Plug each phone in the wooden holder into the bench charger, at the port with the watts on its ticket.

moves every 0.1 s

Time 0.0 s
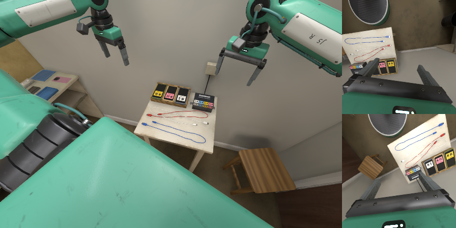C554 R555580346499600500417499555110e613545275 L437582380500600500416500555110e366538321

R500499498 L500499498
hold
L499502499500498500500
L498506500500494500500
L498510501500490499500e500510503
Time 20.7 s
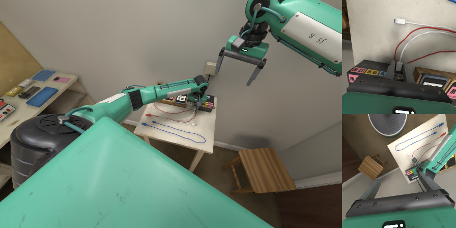C554 R555579346499600500417499555110e612545275 L537673384501600501403500526022e450614350

L499485494500505500503
L498485485500518500500
L497490476500531500500
L496494473501539501500e491492504
L496496474501543501500e492491505
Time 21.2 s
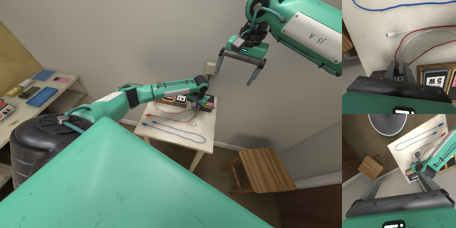C554 R555579346499600500417499555110e612544275 L536668377501600501416500554025e445611351

L496497476500544500500e493492504
L496500476499544500500e494494503
L497501476500544501500
L496502475500543501500
L497502476500538500500
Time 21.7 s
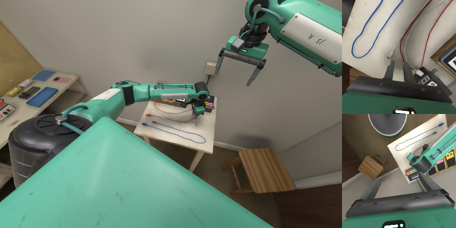C554 R555580346499600500417499555110e612545275 L534669364500600500487500599025e441608353

L497504478500531500500
L498506484500521500500
L498507490500511500500
L499504495500504500500
L500501497
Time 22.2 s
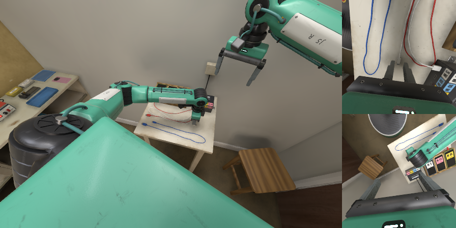C554 R555580346499600500417499555110e612545275 L533672357501600500521500598025e440608353

L500499498500500500500
hold
L500500499500500500494
L501505499
L501512499
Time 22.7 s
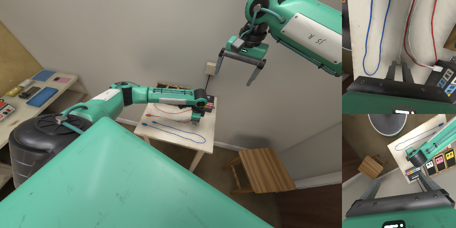C554 R555580346499600500417499555110e612545275 L533673357501600500521500598019e440609353

L500516499
L500516499
L500513499
L500508499
L500505499
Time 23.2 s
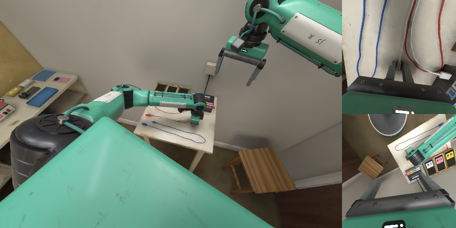C554 R555580346499600500417499555110e612545275 L533681357500600500521500598019e441611351

L501503499
hold
L501501498500500500481
hold
hold
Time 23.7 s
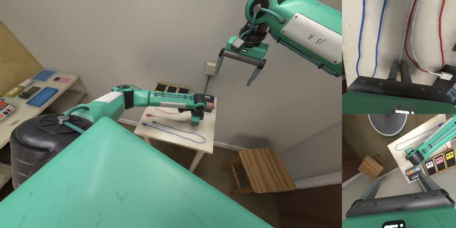C554 R555580346499600500417499555110e613545275 L533681357500600500521500598011e441612351

L500501499
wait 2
L499492499500498500500
L497483501500493500500
L491474507500481500500
L482471512500469500500e484491504
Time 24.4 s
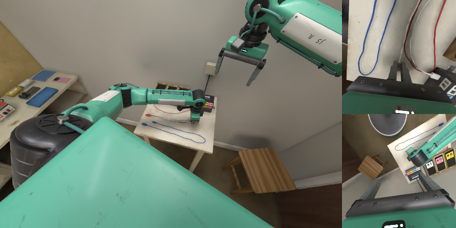C554 R555580346499600500417499555110e612545275 L530674359500600500503500600011e439610351

L476476517500461500500e479492502
L474483519500458500500e478496499
L474491521500456500500e480499497
L475496522500455500500
L476499525500456500500
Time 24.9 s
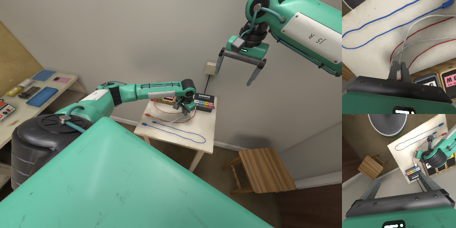C554 R555580346499600500417499555110e613545275 L517667370501600500432500573011e427608351

L477501526500457500500
L481504528500463500500
L486507527500470500500
L493507522500481500500
L498506515500490500500
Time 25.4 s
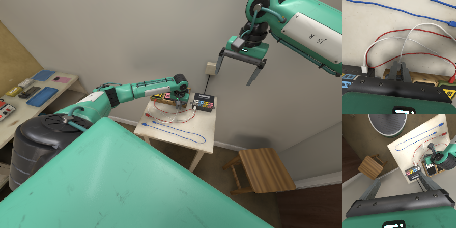C554 R555580346499600500417499555110e613545275 L510671383500600500404500529011e423609349

L501502507
L501500501501499500500
hold
L500499498
hold
hold
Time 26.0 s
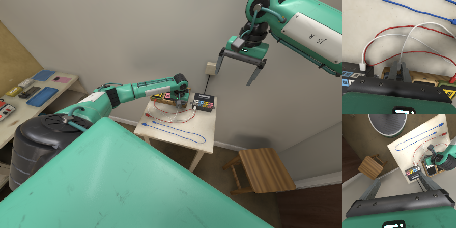C554 R555580346499600500417499555110e613545275 L510671385500600500404500527011e424610349

L500498501
L500498503500500501500
L502498506
L503499507
L503499507
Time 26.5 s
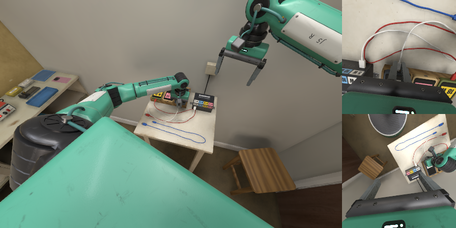C554 R555580346499600500417499555110e613545275 L510671388500600500404500527011e426610350

L502498506
L502498506
L502499509
L503499510
L503499510502499499500
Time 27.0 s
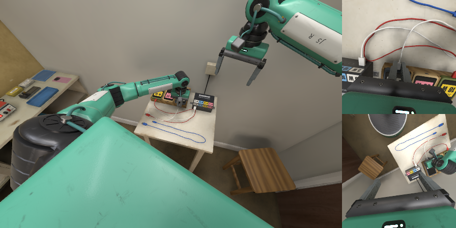C554 R555579346499600500417499555110e613545276 L511671390499600499404499527011e428609351

L503499509
L502499507
L501499504
L501499501
L500499499
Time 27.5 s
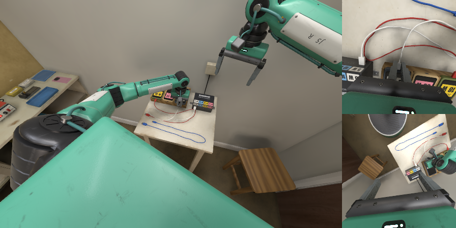C554 R555580346499600500417499555110e613545276 L511671390499600499404500526011e428610351

L500499497
hold
hold
L500498497500500500511
hold
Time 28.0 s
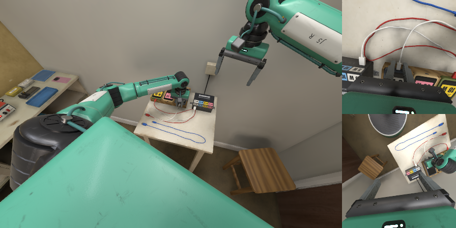C554 R555580346499600500417499555110e613545275 L511671389500600500403500526022e427610350

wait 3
L500499499
hold
hold
L499492498
L495485498500498500504
L480481495500490500500e481490500
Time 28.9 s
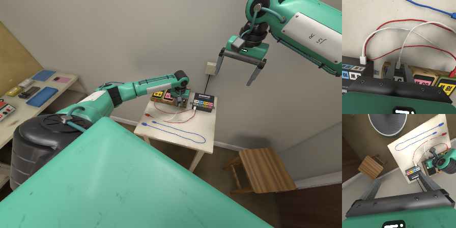C554 R555580346499600500417499555110e613545275 L510669389500600500403500526022e425609350

L464482491500480500500
L453487488500471500500
L452492487500466500500
L454496488500464500500
L456498489499463500500
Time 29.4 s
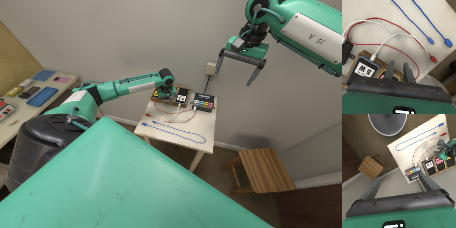C554 R555580346499600500417499555110e613545275 L489663384500600501403500475026e404604344

L456501489499462500500
L455502489500462500500
L454505489500463500500e465480484
L454507489500465500500
L460511489499472500500
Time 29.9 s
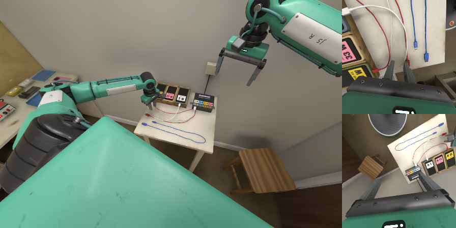C554 R555580346499600500417499555110e613545275 L465665379500600500439500421026e384594335

L468513491500479500500
L480513494500487500500
L490511496500494500500
L497506498
L499501499500499501500
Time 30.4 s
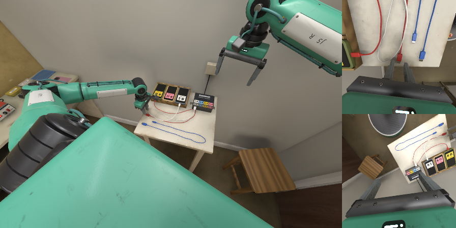C554 R555580346499600500417499555110e613545275 L455671377500600500458500409026e378590331

hold
L500499498500500500500
hold
hold
L498504500500500500496
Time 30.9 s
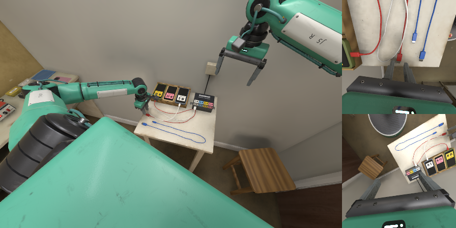C554 R555580346499600500417499555110e613545275 L455671377500600500458500409026e378590331

L496510501
L495514501
L495514501
L497512500
L499510499
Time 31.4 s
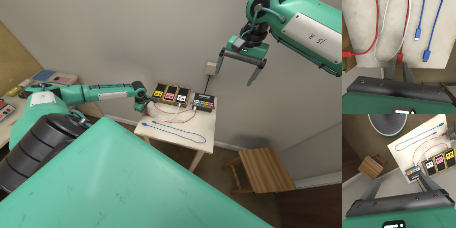C554 R555580346499600500417499555110e613545275 L453678378500600500458500409022e378592330

L502506498
L504503498
L506500497
L507499496
L508499495
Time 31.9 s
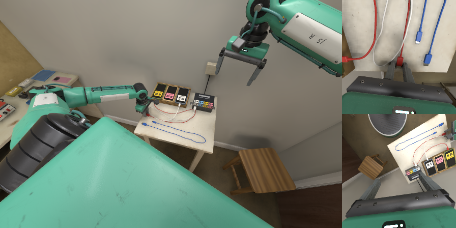C554 R555580346499600500417499555110e613545275 L455680377500600500458500409022e380595330

L508499495
L507500496
L505500497
L503500497
hold
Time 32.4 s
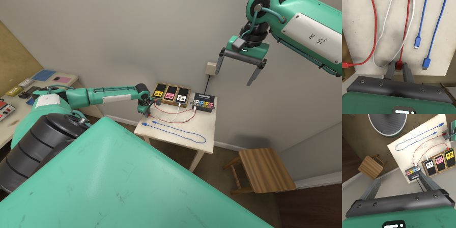C554 R555580346499600500417499555110e613545275 L457681376500600500458500409022e381596331

hold
L501500498500499500478
hold
hold
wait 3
L499495496
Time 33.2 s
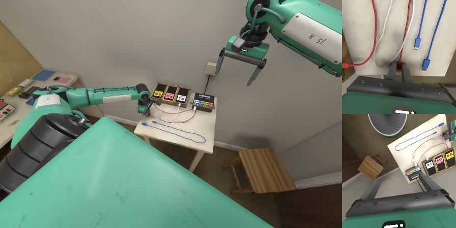C554 R555580346499600500417499555110e613545275 L457681376500600500459500409015e381597331

L499488492500501500500
L503480484500504500500
L511475475500508500500
L526475471500513500500
L541478473500517500500
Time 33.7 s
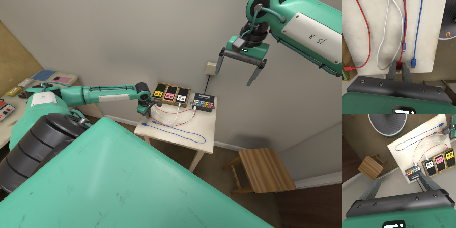C554 R555580346499600500417499555110e613545275 L460673368499600500452500412015e380593331

L553484478500521500500e533529515
L559488484500524500500e543532519
L562492489500526500500
L561494492500527500500
L560496495500528499500
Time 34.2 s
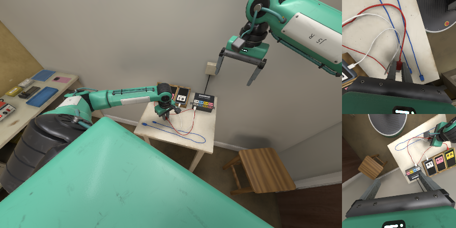C554 R555580346499600500417499555110e613545275 L492666359499600500418499443015e401609340

L561497498501529499500
L561499501501528500500
L561501503501528500500
L562502506500527500500
L561504510500526500500e561499512
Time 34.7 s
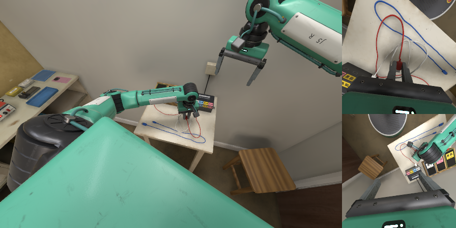C554 R555580346499600500417499555110e613545275 L520666360500600500401500486015e432616347

L559506515500523499500e560495509
L555509519501520499500
L545511523501516499500
L533512524501512500500
L518509521501507499500
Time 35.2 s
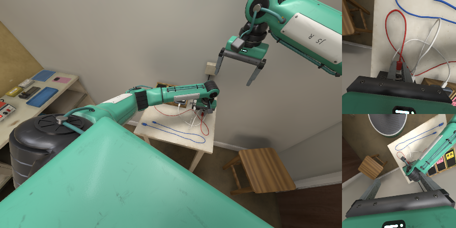C554 R555580346499600500417499555110e612545275 L547671370499600500403499522015e458613349

L508506514501503499500
L501503507
L500500502
L500499499500500500500
L500499499
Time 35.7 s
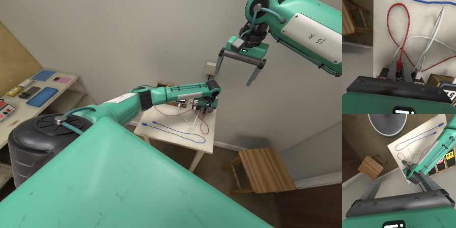C554 R555580346499600500417499555110e612545275 L551674375500600501404500527015e462613349

hold
hold
hold
L500499501
L500499503
L501499506
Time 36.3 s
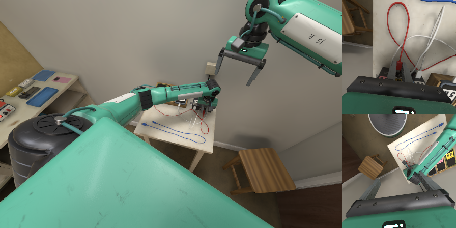C554 R555580346499600500417499555110e612545275 L551674376500600500404500527015e462612349

L502499507500501500500
L503498507
L502499506
L502499507
L502499509
